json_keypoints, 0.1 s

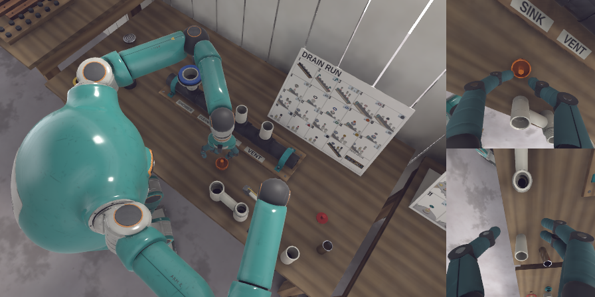R 442 -286 166, 1 0 -100, 86 51 1, 67, tips 0 -43 145, 12 42 146, -12 41 146. L 406 -10 83, 0 0 -100, 87 -49 0, 44, tips 0 21 145, 12 -19 147, -12 -60 147. Base. Camera 250 -474 1101, 15 43 -89, 95 -32 1
{"right": {"points": [441.0, -285.9, 286.0, 404.3, -308.1, 165.8, 479.2, -263.3, 166.3], "thumb": [0.0, -42.9, 145.2], "index": [11.5, 41.6, 146.3], "middle": [-11.5, 41.1, 146.0]}, "left": {"points": [406.3, -10.1, 203.2, 433.7, -25.7, 83.1, 378.1, 5.4, 83.3], "thumb": [0.0, 20.9, 145.5], "index": [11.5, -19.4, 146.6], "middle": [-11.5, -60.2, 146.9]}, "base": [0.0, 0.0, 0.000]}

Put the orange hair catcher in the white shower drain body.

{"right": {"points": [441.0, -285.9, 286.0, 404.2, -308.2, 165.8, 479.4, -263.3, 166.3], "thumb": [0.0, -42.9, 145.3], "index": [11.5, 42.4, 146.3], "middle": [-11.5, 41.4, 146.0]}, "left": {"points": [405.6, -11.9, 192.2, 433.2, -27.7, 72.2, 377.3, 3.5, 72.3], "thumb": [0.0, 20.7, 145.4], "index": [11.5, -19.1, 147.0], "middle": [-11.5, -60.4, 146.8]}, "base": [-0.2, 0.1, 0.000]}
